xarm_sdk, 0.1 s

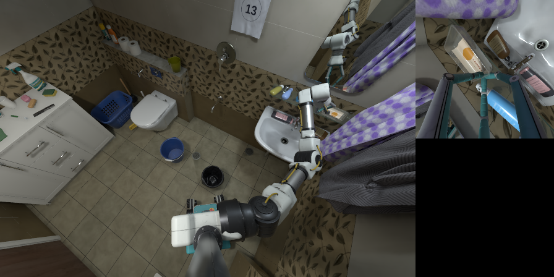R 589 -842 1119, 15 -63 -76, 53 70 -47, 0, tips 0 -9 197, 2 3 199, -5 1 199. Base. Head -7 63. Camera 44 -20 1947, 45 -5 -89, -11 -99 -1
arm.set_servo_cartesian([589.1, -841.8, 1119.3, -148.2, 25.8, 158.0])
arm.set_gripper_position(0)
arm.move_thumb(0.0, -8.7, 197.5)
arm.move_index(1.5, 3.4, 198.5)
arm.move_middle(-4.7, 0.8, 199.1)
base.move(0.0, 0.0, 0.0)
head.move(-6.5, 62.9)

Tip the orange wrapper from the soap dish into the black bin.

arm.set_servo_cartesian([583.5, -795.3, 1128.5, -155.3, 29.7, 154.1])
arm.set_gripper_position(234)
arm.move_thumb(0.0, 17.4, 185.9)
arm.move_index(-31.8, -18.5, 176.9)
arm.move_middle(31.0, -18.0, 177.4)
base.move(0.0, -0.1, 0.0)
